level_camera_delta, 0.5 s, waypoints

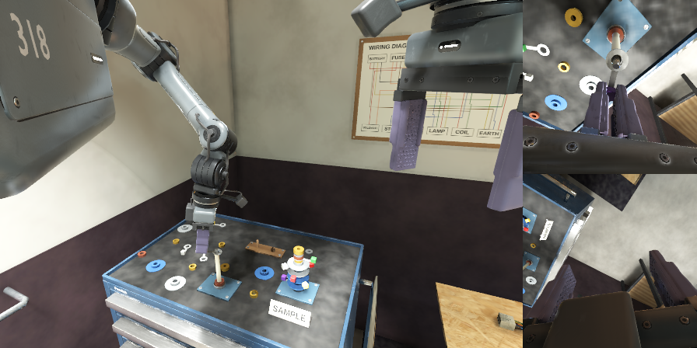R 171 87 244, 0 100 0, 31 0 -95, 94. L -163 407 613, -17 99 -2, 10 0 -99, 11. Base. Camera 542, -1 33 94, 100 3 0

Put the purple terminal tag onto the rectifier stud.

R500500500 L495505512500533502490 B500500500
